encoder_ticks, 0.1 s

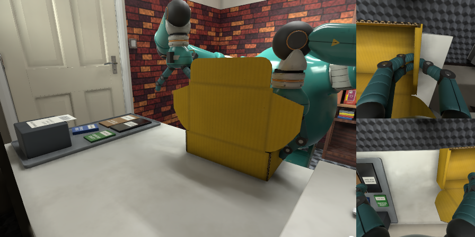R joints 132 58 -71 88 106 -103 -33, 545 -117 138, -1 0 -100, -9 100 0, 126, tips 0 -101 126, 12 101 129, -12 101 129. L joints 117 70 -68 103 98 -96 -24, 528 187 45, 0 1 -100, -9 100 1, 3, tips 0 11 145, 12 -9 146, -12 -9 146. Torso joints 298. Base. Camera 967 331 252, -65 -70 -30, -73 68 -2
3553,2706,1243,3048,3251,871,1675,126,0,-101,126,12,101,129,-12,101,129,3382,2840,1277,3217,3168,951,1776,3,0,11,145,12,-9,146,-12,-9,146,298,0,0,2048

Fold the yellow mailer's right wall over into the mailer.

3548,2707,1242,3040,3249,873,1665,126,0,-102,126,12,103,128,-12,102,128,3383,2830,1274,3206,3166,949,1774,0,0,-12,131,12,8,137,-12,10,137,298,12,-8,2051
